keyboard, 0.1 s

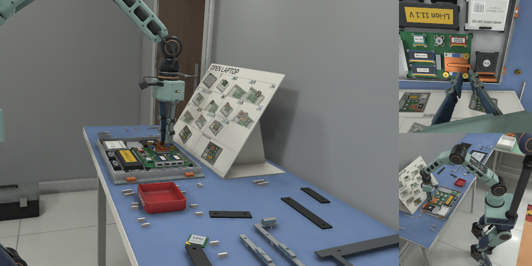R -88 285 1113, 0 100 1, -65 0 76, 20. Base. Camera 329, 2 23 97, 100 -7 0

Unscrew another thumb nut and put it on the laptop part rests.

> e2 x20
